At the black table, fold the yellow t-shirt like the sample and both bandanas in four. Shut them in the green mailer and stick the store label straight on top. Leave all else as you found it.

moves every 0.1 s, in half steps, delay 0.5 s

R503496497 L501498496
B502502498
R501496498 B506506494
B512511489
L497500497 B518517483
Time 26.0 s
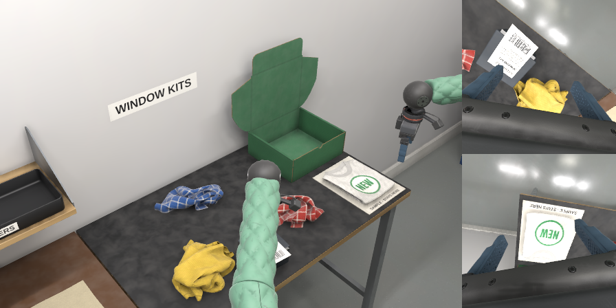C536 R642758601500600500454500411110e769693605 L518760502500600500455500411110e516719376

B524523477
B529529471
B533532468
B538536464
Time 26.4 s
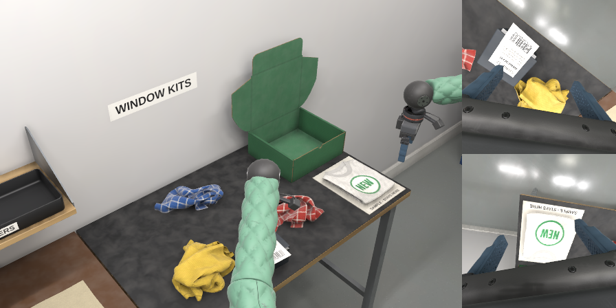C536 R642757601500600500453500412110e768693603 L517759504500600500453500412110e511719378

B540537462
B544541458
R501498498 B544541458
B544541458
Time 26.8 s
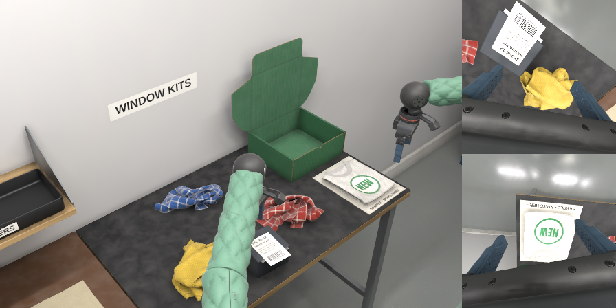C536 R639757599500600500445500416110e765693592 L505760514500600500445500416110e492719388

B544541459
B542540460
B539537462
B535532467
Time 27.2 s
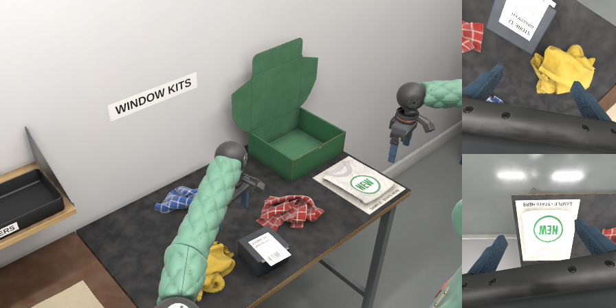C536 R636758599500600500437500423110e760693576 L494760528500600500437500422110e465719406

B531529471
B526525475
B520520480
B514514486
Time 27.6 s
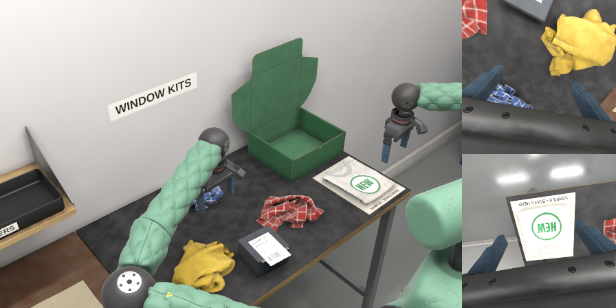C536 R631758598500600500428500430110e753694561 L482760544500600500428500430110e440719426

B508507493
hold
hold
hold
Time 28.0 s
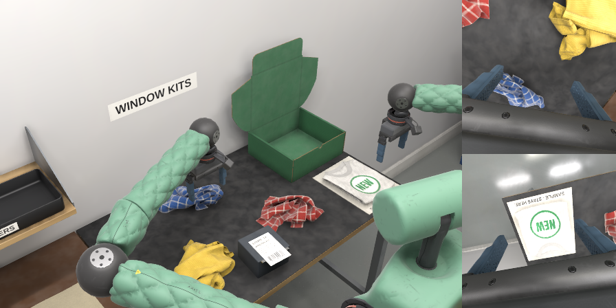C536 R629758598500600500423500436110e748694552 L476760555500600500423500436110e425719440

hold
hold
R477500488502498501495 L520500511501496498495
R454502479502498501484 L544500527499490497484
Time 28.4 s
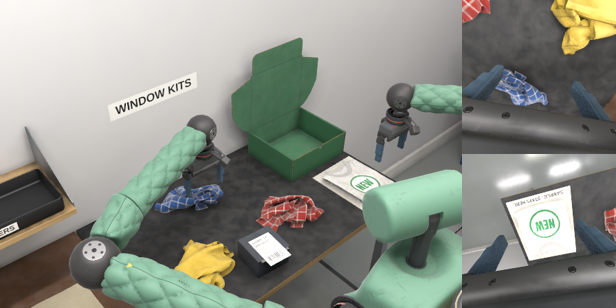C536 R629758598500600500423500437110e746694551 L476759557500600500423500437110e423719443

R436508470501498503500e448468544 L563502540497486497500
R427510467501496503500e429420529 L566506543497482497500
R418510462503494503490e417410529 L572508545497480495490
R408510459505494504500e406418536 L580510550497478495500
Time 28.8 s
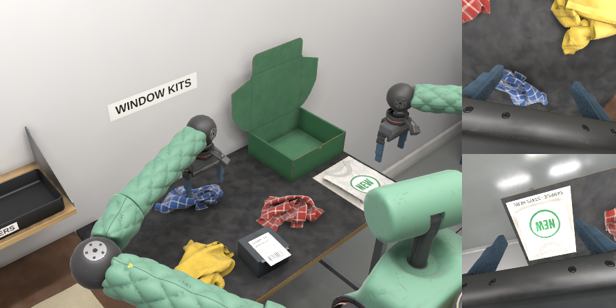C536 R626758596500600501423500436110e745693552 L478760558501600500424501435110e423719444

R406516458504496506489 L584514553497478495489
R411520462504494506500 L584518553497476495500e543506581
R417524464503494505489 L577520549498476493490e539508572
R423526464503494505500 L570520542498476493500
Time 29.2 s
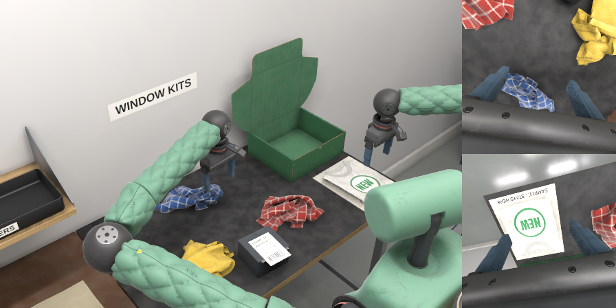C536 R613760592499600502425501434084e733681558 L491761567503600497432500427084e429719457

R431526467504494506490 L561522537498476493489
R440526472504494506500 L555524531497474495500
R449526477503494505496 L550526527497478495496
R459528482501496504500 L541526522499486497500
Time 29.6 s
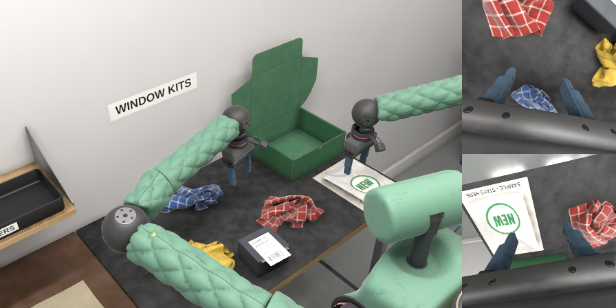C536 R594765585497600505427501432062e714668565 L508766578507600496445500417063e437719473

R465532484 L537530521501494498500
R469536486501500503500e439502532 L534534518501498498500e522522535
R471540486502500501495e443516538 L531540514501500498495e521524532
R473544487e448526544 L529542514
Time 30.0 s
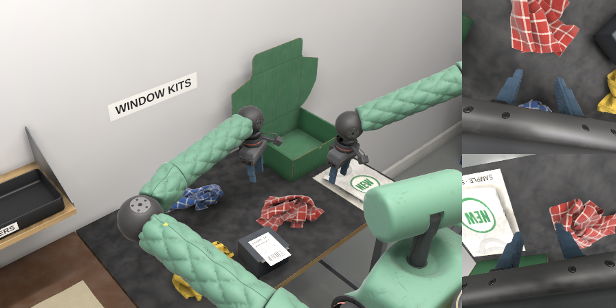C536 R581771579494600507430501429048e698661570 L519771585512599495460500408048e443722483

R477546488e453532546 L525546513
R482546490e458534545 L520548509
R488546492499500502497e467538544 L516548503500500500497
R494538494e472532533 L511538499
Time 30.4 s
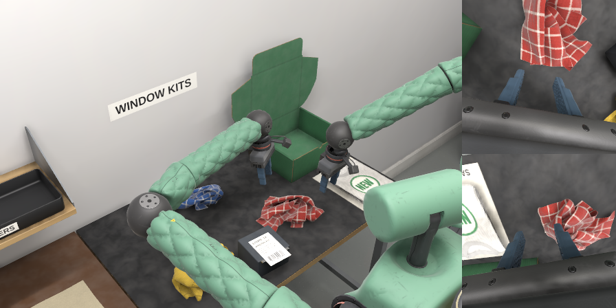C536 R574780577493599508430501428043e688660575 L527780590514599495463500407043e447725489

R497526497 L504524499
R499510496 L501510498
hold
hold
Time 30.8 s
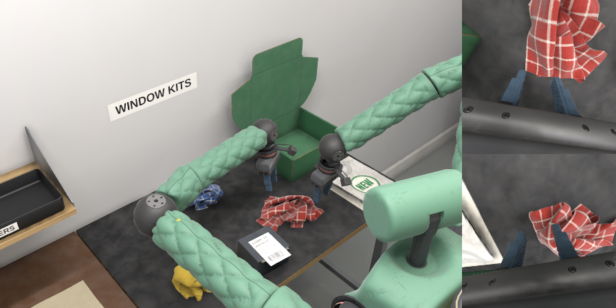C536 R570790576493599507430500428040e680666583 L532790592513599494463500407040e449730492

hold
hold
hold
R499494497 L499496496
